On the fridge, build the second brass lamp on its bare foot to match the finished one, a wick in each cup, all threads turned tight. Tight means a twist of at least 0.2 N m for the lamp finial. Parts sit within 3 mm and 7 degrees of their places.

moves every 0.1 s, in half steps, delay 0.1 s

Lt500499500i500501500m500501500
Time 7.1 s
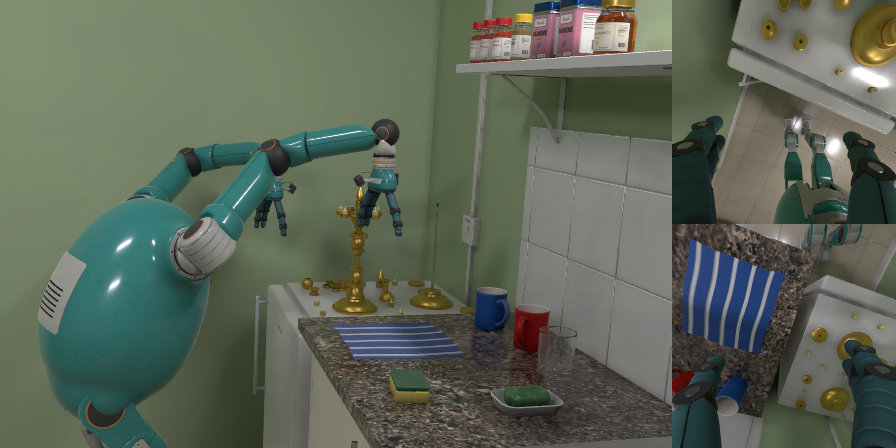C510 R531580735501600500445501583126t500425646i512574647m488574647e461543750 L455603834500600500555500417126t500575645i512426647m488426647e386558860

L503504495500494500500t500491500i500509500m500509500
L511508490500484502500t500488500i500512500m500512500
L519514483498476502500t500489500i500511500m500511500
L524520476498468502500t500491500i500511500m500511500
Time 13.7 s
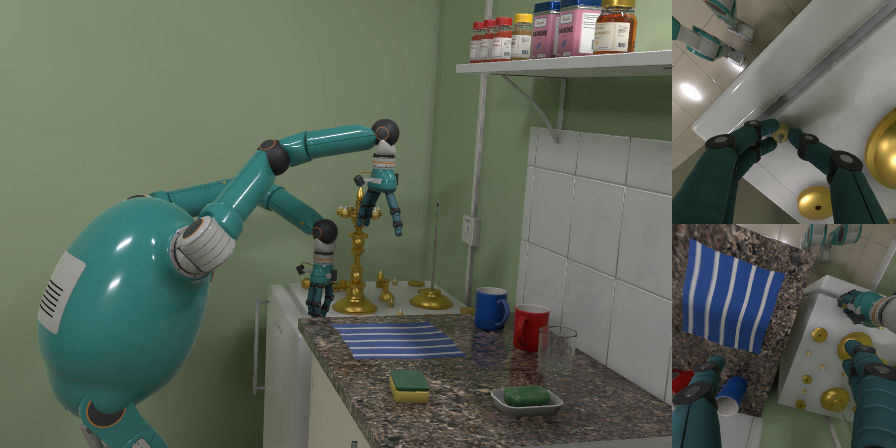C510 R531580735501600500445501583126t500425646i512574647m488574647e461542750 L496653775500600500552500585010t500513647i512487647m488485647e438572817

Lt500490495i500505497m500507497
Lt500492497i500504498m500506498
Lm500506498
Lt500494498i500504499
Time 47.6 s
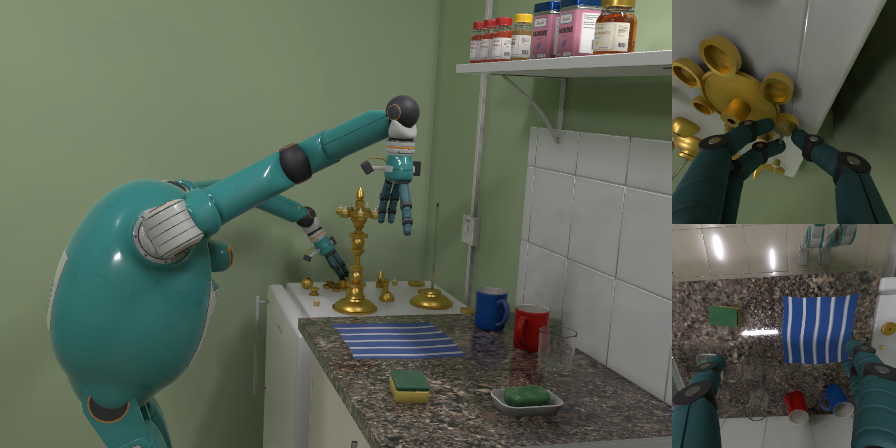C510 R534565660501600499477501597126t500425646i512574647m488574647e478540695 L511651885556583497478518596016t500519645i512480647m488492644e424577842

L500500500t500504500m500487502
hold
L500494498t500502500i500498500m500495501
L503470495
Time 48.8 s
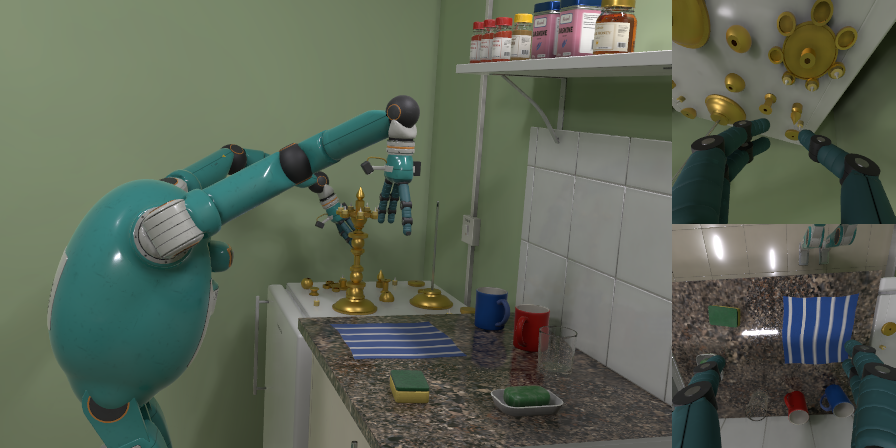C510 R534565660501600499477501597126t500425646i512574647m488574647e478540695 L521615868554584505465517592030t500524645i512477646m488477647e423549837

L534412446500488502500e516456475
L534412446501488504500e520466474
L534414448501488504500
L532414448501488504500
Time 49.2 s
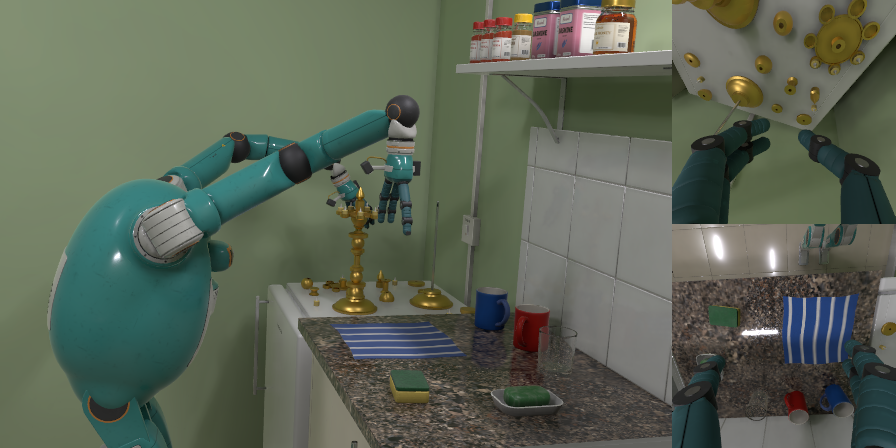C510 R534565660500600499477501597126t500425646i512574647m488574647e478541695 L529596856551585510456516589030t500524645i512477646m488477647e427541831

L534410446501488504500
L533412444501488504500
L533416442500488502500
L530426432499490504500
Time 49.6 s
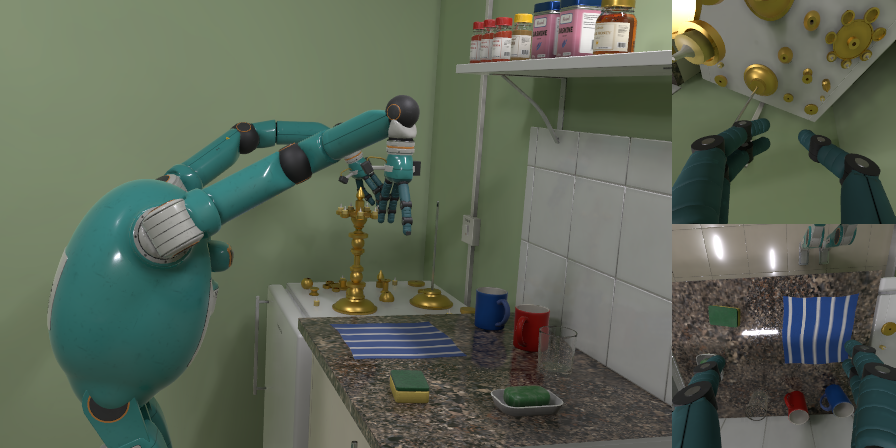C510 R534565660501600499477501597126t500425646i512574647m488574647e478540695 L536576844548586515448514584030t500524645i512477646m488477647e435533821

L525440419499494506500
L520460408499500506500
L514476398499502506500
L509488395499504506500
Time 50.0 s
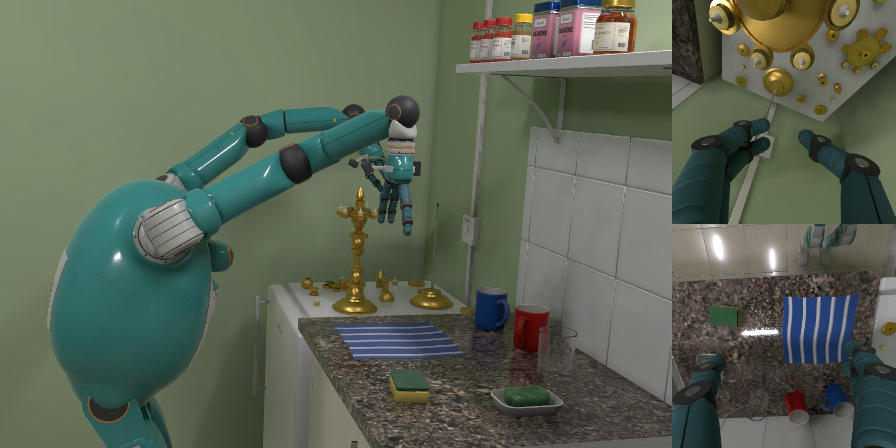C510 R534565660501600499477501597126t500425646i512574647m488574647e478540695 L540567824544589515446513583030t500524645i512477646m488477647e441528810

L507496394499506508500
L507500395499508508500
L507504395499506508500
L508518399497504509500
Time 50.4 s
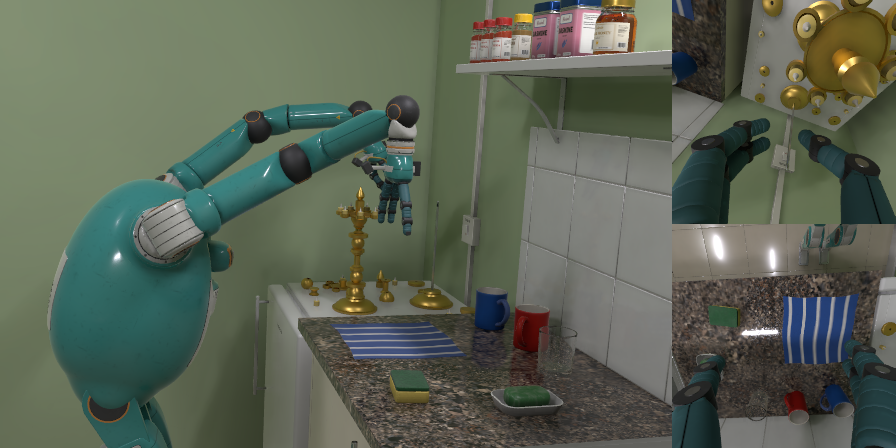C510 R534565660501600499477501597126t500425646i512574647m488574647e478540695 L541567801539591513449510585030t500524645i512477646m488477647e445525800

L509536407497500509500e525500455
L509566430497494509500e526508463
L508588452497490509500
L508602472497488509500
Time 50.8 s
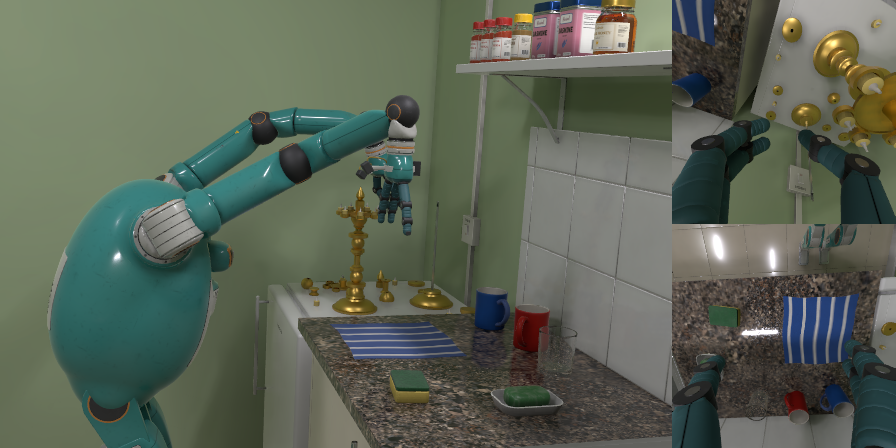C510 R534565660500600499477501597126t500425646i512574647m488574647e478541695 L543580784533594513445508583030t500524645i512477646m488477647e451527792

L509602482497486507500
L508604485497486507500
L508606485497486507500
L508604485495486507500
